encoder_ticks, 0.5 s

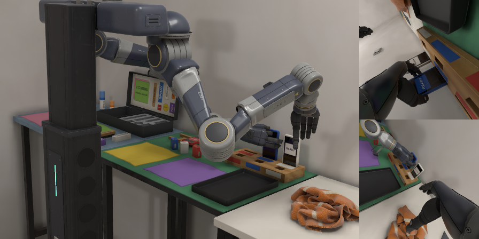R joints 94 53 -58 93 77 -92 -45, 388 -456 204, 0 0 -100, 86 50 0, 96, tips 15 -12 123, 21 106 124, 4 106 125, -13 107 122, -28 104 102. L joints -18 70 -125 54 -23 -44 53, 588 -206 105, 97 1 -26, -1 100 2, 58, tips 16 -11 124, 24 -84 126, 6 -84 126, -10 -43 56, -22 -42 51. Torso joints 637. Base. Camera -834 -1268 628, 65 72 -25, 74 -67 2
3117,2646,1386,3109,2929,1003,1536,96,15,-12,123,21,106,124,4,106,125,-13,107,122,-28,104,102,1843,2847,630,2664,1785,1542,2650,58,16,-11,124,24,-84,126,6,-84,126,-10,-43,56,-22,-42,51,637,0,0,2048

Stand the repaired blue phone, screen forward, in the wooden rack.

3117,2646,1386,3109,2929,1003,1536,96,15,-12,123,21,106,124,4,106,125,-13,107,122,-28,104,102,1841,2842,631,2657,1781,1544,2654,59,15,-10,124,24,-85,126,6,-85,126,-10,-43,56,-21,-41,51,637,0,0,2048
